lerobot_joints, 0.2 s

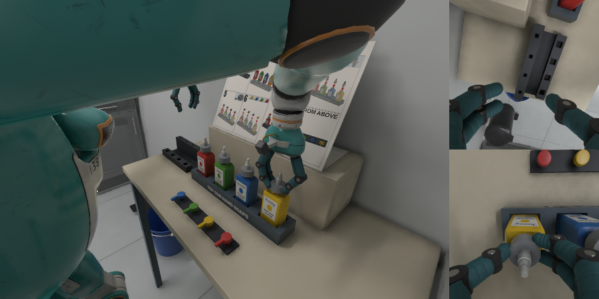R joints 104 58 -100 90 -75 71 125, 508 -201 139, -1 0 -100, -24 97 0, 25, tips 0 -22 145, 12 17 145, -12 22 146. L joints 91 76 -73 101 -79 89 -110, 464 289 221, 0 -1 -100, -91 -42 0, 50, tips 0 34 145, 12 -33 146, -12 -33 147. Torso joints 480. Base. Camera 205 -490 427, 43 78 -44, 87 -48 0
{"right_j1.pos": 103.7, "right_j2.pos": 57.5, "right_j3.pos": -99.6, "right_j4.pos": 90.1, "right_j5.pos": -74.8, "right_j6.pos": 70.9, "right_j7.pos": 125.2, "right_grip.pos": 20, "right_thumb_x.pos": 0.0, "right_thumb_y.pos": -22.3, "right_thumb_z.pos": 144.6, "right_index_x.pos": 11.5, "right_index_y.pos": 17.2, "right_index_z.pos": 145.2, "right_middle_x.pos": -11.5, "right_middle_y.pos": 21.6, "right_middle_z.pos": 146.4, "left_j1.pos": 91.5, "left_j2.pos": 76.0, "left_j3.pos": -72.7, "left_j4.pos": 101.3, "left_j5.pos": -79.3, "left_j6.pos": 89.3, "left_j7.pos": -109.7, "left_grip.pos": 39, "left_thumb_x.pos": 0.0, "left_thumb_y.pos": 34.0, "left_thumb_z.pos": 145.1, "left_index_x.pos": 11.5, "left_index_y.pos": -32.7, "left_index_z.pos": 146.4, "left_middle_x.pos": -11.5, "left_middle_y.pos": -32.8, "left_middle_z.pos": 146.7, "t1.pos": 479.7, "forward.pos": 0.0, "left.pos": 0.0, "turn_left.pos": 0.0}

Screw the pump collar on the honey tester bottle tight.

{"right_j1.pos": 103.6, "right_j2.pos": 57.6, "right_j3.pos": -99.4, "right_j4.pos": 90.3, "right_j5.pos": -75.1, "right_j6.pos": 70.9, "right_j7.pos": 123.5, "right_grip.pos": 8, "right_thumb_x.pos": 0.0, "right_thumb_y.pos": 0.6, "right_thumb_z.pos": 134.7, "right_index_x.pos": 11.5, "right_index_y.pos": 2.3, "right_index_z.pos": 139.4, "right_middle_x.pos": -11.5, "right_middle_y.pos": 0.5, "right_middle_z.pos": 138.4, "left_j1.pos": 91.5, "left_j2.pos": 76.0, "left_j3.pos": -72.7, "left_j4.pos": 101.3, "left_j5.pos": -79.3, "left_j6.pos": 89.3, "left_j7.pos": -109.7, "left_grip.pos": 40, "left_thumb_x.pos": 0.0, "left_thumb_y.pos": 34.9, "left_thumb_z.pos": 145.1, "left_index_x.pos": 11.5, "left_index_y.pos": -32.8, "left_index_z.pos": 146.3, "left_middle_x.pos": -11.5, "left_middle_y.pos": -33.6, "left_middle_z.pos": 146.6, "t1.pos": 479.7, "forward.pos": 0.1, "left.pos": 0.0, "turn_left.pos": 0.0}
